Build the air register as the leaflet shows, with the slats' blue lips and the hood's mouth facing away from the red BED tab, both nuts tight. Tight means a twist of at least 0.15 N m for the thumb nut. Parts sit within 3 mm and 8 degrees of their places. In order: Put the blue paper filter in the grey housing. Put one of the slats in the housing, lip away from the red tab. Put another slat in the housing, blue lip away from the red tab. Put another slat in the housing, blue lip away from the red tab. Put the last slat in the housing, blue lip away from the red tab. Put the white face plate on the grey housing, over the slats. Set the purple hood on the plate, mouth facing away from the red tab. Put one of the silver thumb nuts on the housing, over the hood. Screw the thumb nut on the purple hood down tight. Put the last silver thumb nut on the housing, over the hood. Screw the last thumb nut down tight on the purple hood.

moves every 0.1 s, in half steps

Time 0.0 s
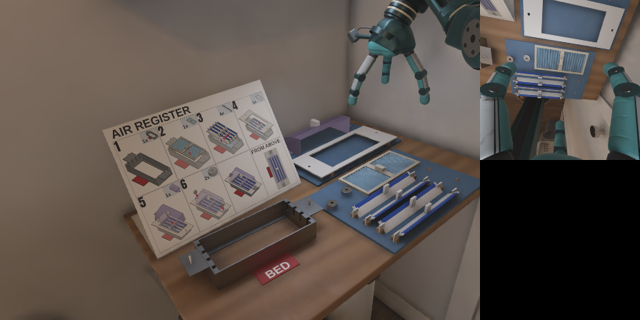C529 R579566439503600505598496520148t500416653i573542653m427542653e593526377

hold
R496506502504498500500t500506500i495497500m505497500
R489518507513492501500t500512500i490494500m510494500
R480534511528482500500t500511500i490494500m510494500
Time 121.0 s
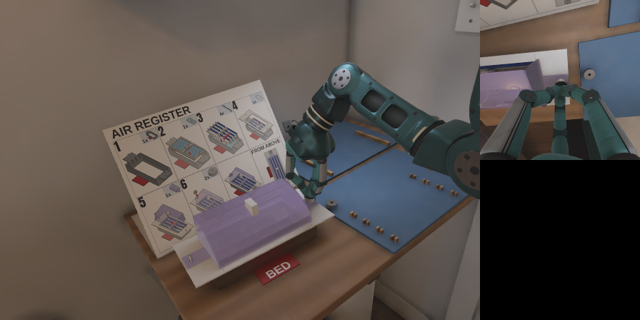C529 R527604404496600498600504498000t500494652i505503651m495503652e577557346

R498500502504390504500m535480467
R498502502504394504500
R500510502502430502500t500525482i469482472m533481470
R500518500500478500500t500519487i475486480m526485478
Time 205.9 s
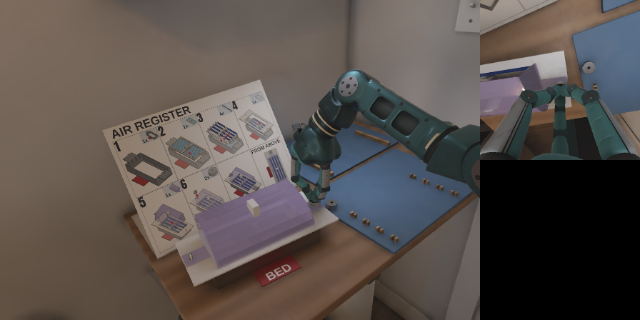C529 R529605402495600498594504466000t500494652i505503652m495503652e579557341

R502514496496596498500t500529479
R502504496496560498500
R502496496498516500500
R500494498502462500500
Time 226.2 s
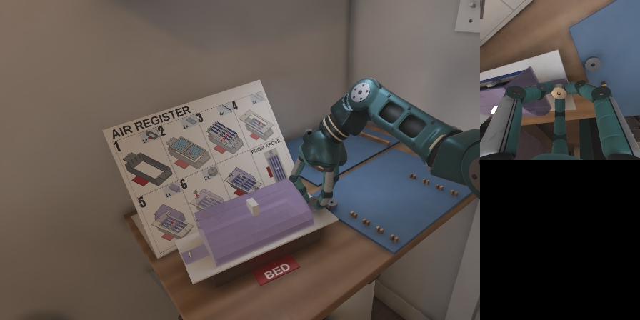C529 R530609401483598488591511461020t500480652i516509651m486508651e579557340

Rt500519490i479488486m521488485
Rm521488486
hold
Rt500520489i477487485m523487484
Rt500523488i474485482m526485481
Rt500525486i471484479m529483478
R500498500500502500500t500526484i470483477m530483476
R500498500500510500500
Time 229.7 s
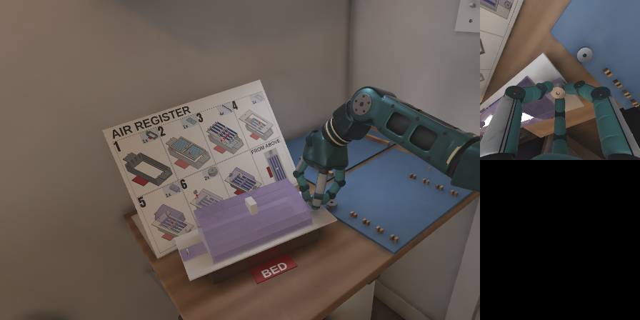C529 R530609401480598495571511431021t500478652i515509650m485508651e582556334

R496498504500450500500t500509496i491495496m510494495
R496498502500474500500t500517492i481489489m520489488
Rt500520490i476486485m525486484
Rt500520490i475486484m526485483
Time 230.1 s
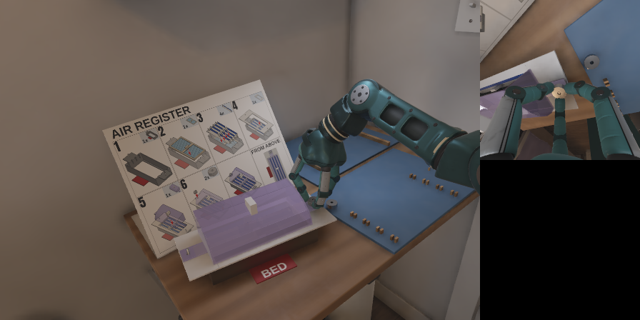C529 R529609402482598490586511451020t500480651i515509650m485509651e580557338

Rt500522488i473485481m529484479
Rt500524486i470483478m532482476
Rt500525485i469483476m533481473
hold
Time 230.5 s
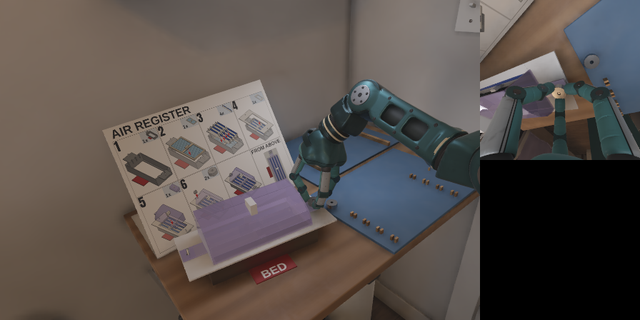C529 R529609402482598490586511450018t500481651i514508650m485509651e580557338

Rt500525486
R500498498500498500500
R500498498500504500500
R500500498500516500500
R500500498500524500500t500522488i472485480m531483476
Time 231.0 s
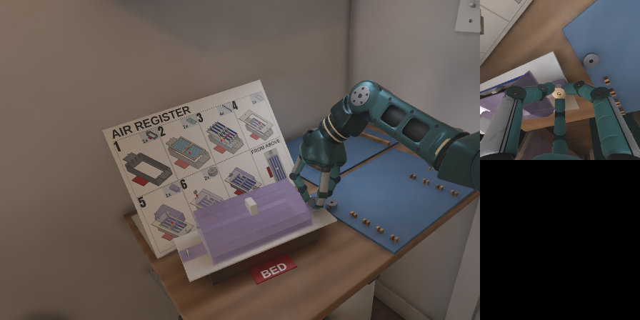C529 R529609402482598491584511446018t500481651i514508650m485509651e581557337

R500498498500526500500t500518491i476488485m527486482
R500498500500526502500t500520489i473486481m530484478
R500500500500526502500t500523487i470485478m533482475
R500500500500522500500t500525486i469484476m534482473
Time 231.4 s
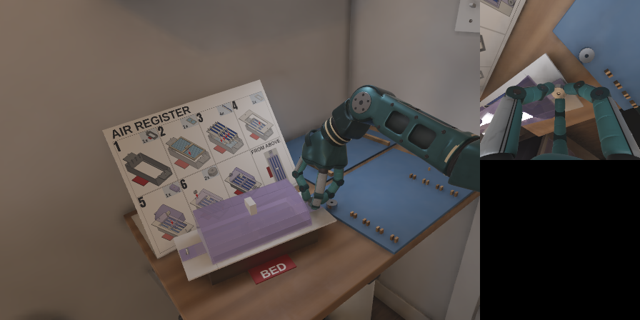C529 R529609401480598494572511431018t500481651i514508650m485509651e583556333

Ri469484477m534482473
Ri469484477m534482473
Ri469485477m534482473
Ri469485477m534482473
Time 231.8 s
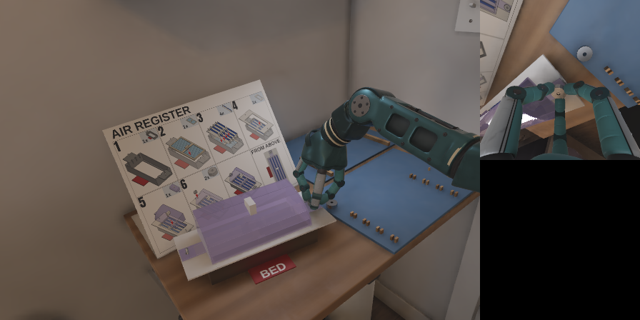C529 R529609401480598495569511428018t500481651i514508650m485509651e583556333

Ri469485477m534482473
Ri469485477m534482473
Ri469485477m534482473
Ri469485477m534482473
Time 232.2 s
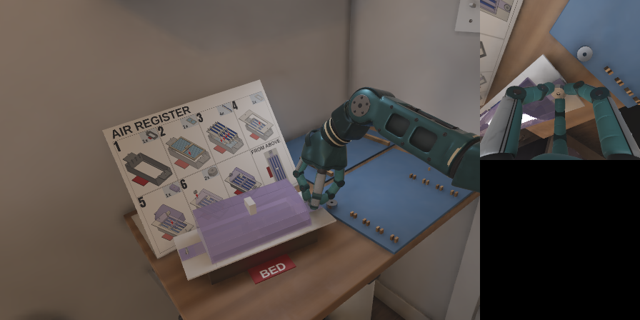C529 R529609401480598495569511428018t500481651i514508650m485509651e583556333

Rt500513494i483492491m519490489
Rt500499500i499500500m501500500
R498498500500484500500i501500500m499500500
R496500500498454500500t500499500
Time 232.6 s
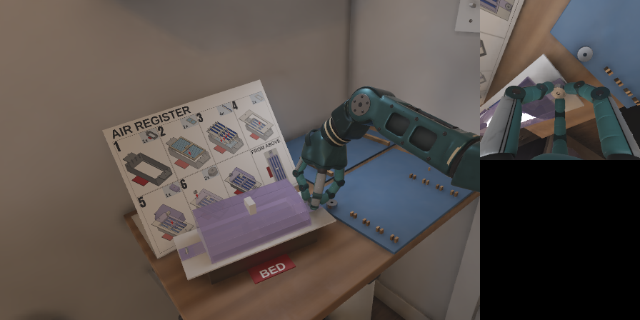C529 R529609401480598495570511429021t500479651i515509651m484509652e583556334

R496502500498450500500t500509497i490494495m512493494
R498500500500472500500t500518492i479488488m523487486
Rt500519491i476486486m525485484
Rt500519490i475486484m526485483
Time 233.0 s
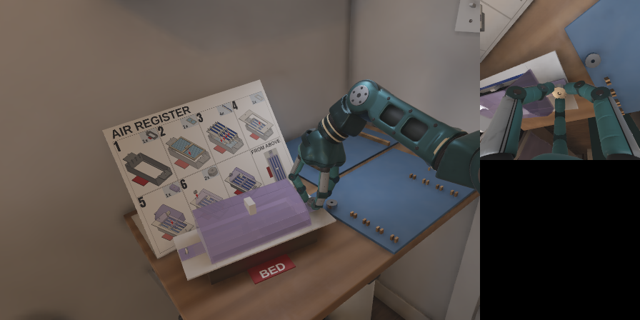C529 R529609401482598490586510450019t500481651i515509650m485509651e580557338

R500500500t500522488i472484481m528484480
Rt500524486i469482477m531482477
Rt500525485i468482475m532482475
Rm532482475
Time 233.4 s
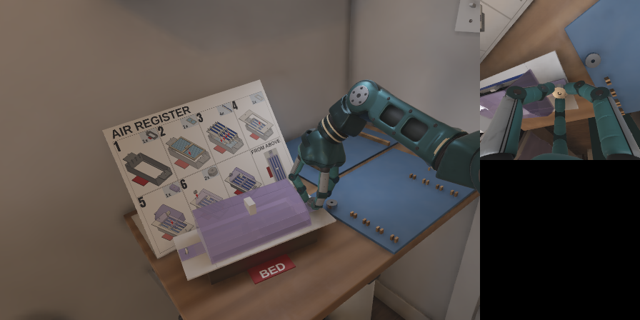C529 R528609401482598490586510450019t500481651i515508650m485509651e580557338

R500500500500506502500t500523487i471483478m530483478
R500500498500516502500t500517492i477487486m524487485
R500500498500522500500m524487485
R500500498500526500500t500518491i475486484m526486483
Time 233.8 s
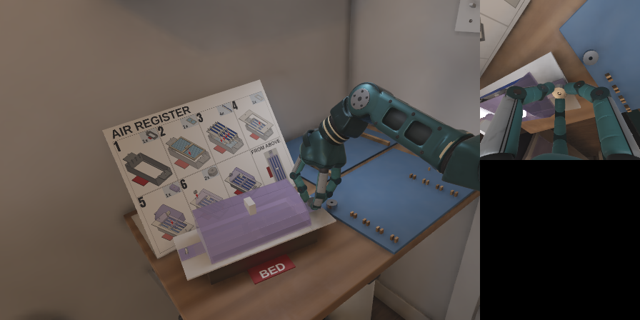C529 R529609401481598492579511440019t500481651i514508650m485509651e581557336

R500500498500528500500t500521488i472484480m529484479
R500500498500526500500t500524486i470483477m532482476
R498500500500520502500t500525485i469483476m534482474
Rm534481473
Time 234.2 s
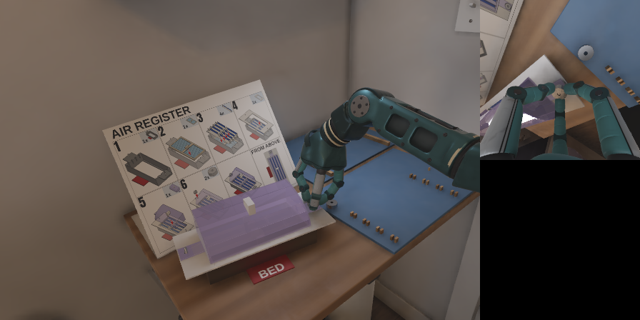C529 R529609401479598496568511428018t500482651i513508650m484509652e584556333

R500500500500504500500m534481474
R500500500
hold
hold
